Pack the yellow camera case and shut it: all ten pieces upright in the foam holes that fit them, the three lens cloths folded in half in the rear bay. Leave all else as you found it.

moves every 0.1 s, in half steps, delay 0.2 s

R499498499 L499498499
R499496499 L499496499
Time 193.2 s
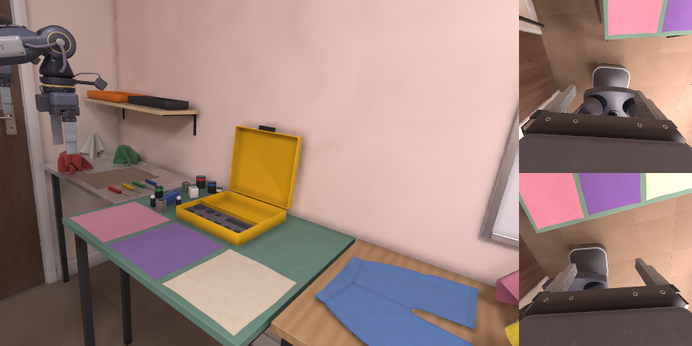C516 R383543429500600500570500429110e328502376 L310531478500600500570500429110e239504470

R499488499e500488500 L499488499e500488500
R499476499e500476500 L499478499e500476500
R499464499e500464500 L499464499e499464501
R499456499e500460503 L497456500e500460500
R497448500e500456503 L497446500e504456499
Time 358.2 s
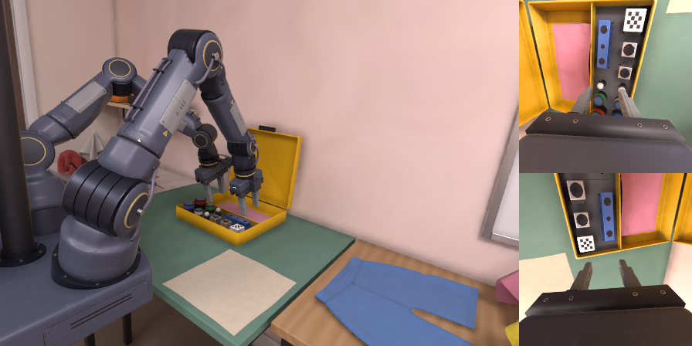C516 R497596479515597521559474577050e462483418 L465596503515597521441526424050e389499494

R507494404490500507500 L509494402492500506500
R509498399490500507500 L509498399492500506500
R509502402490500507500 L507502404490500507500
R505506404490500507500 L506506405490502507500
R506512402490500507500e508492460 L505512404490500507500
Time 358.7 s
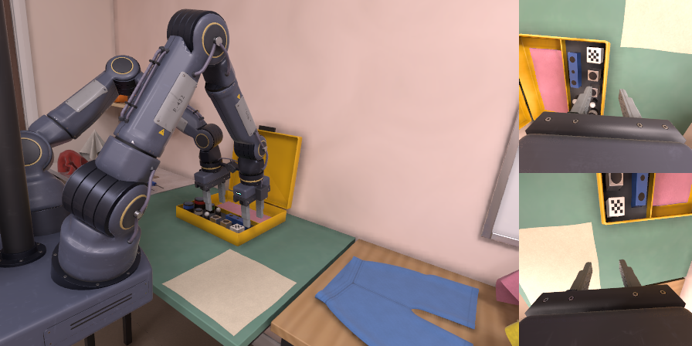C516 R500595454509599513560484578050e466478402 L468595478510599513440516422050e396498487

R505514404492500506500 L505514404492500506500
R505516404492500506500 L505516404492500506500
R505516404492500506500 L505518404492500506500
R505520404490500507500 L505520404492500506500
R505530409490500507500 L505530409492500506500
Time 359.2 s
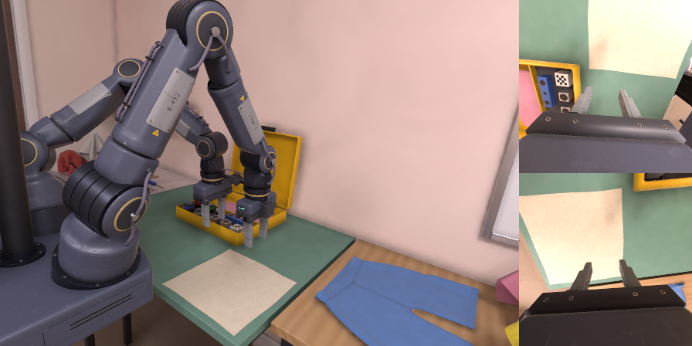C516 R502599429504600506561493579050e469477392 L470599453504600506439507421050e406501479

R503544419492500506500 L502544421492500506500e545538474
R501560448 L502562449e541544484
R498574470 L500574472
R498570490 L498570490
R497560497 L497560497
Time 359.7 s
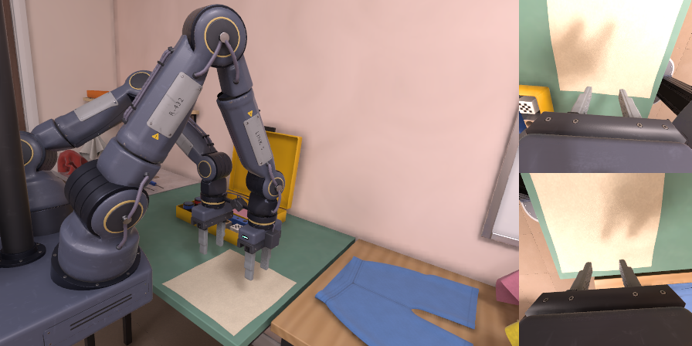C516 R503612412500600500561500579050e477482393 L472612437500600501439501421050e417510472

R497546500 L497548500
R497538500 L497538500
R499524499 L499524501
R500514500 L499514501
hold
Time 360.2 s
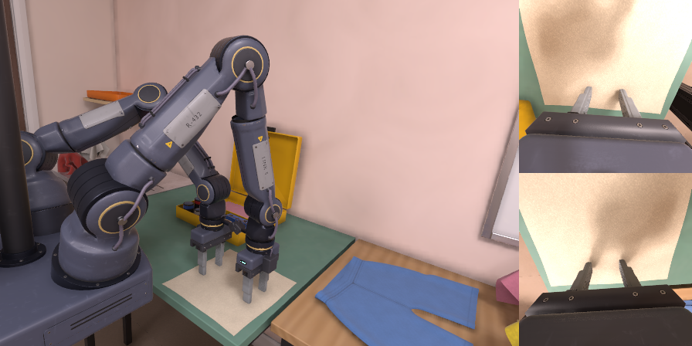C516 R503625412500600500561500579050e486490399 L472624436500600501439501421050e421517471

R499506501 L500504500500500500500
hold
hold
R499506501500500500495 L499504499500500500495
hold
hold
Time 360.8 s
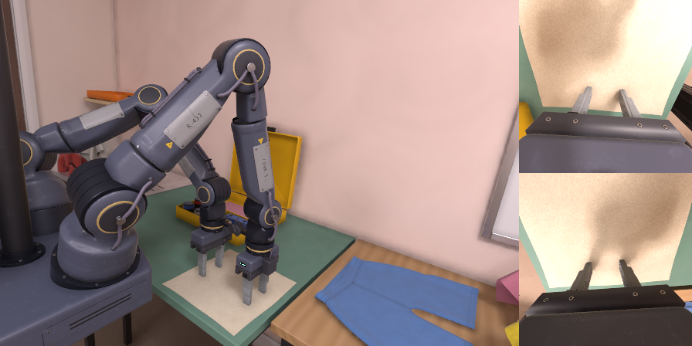C516 R503624412500600500561500579050e486490400 L472625436500600500439500421050e421517471

R497506500500500500495
L497504500500500500495
R497506500500500500495
L497504500500500500495
R499506499500500500495
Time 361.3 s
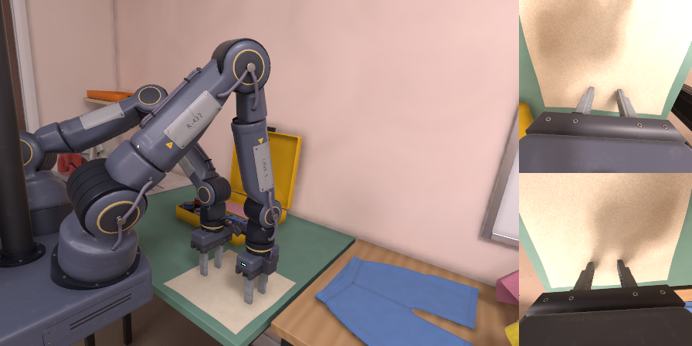C516 R503624412500600500561500579039e486490400 L472625436500600500439500421041e421517471

L497504500500500500495
R499506499500500500495
L497504500500500500495
R497506500500500500495
L497504500500500500495
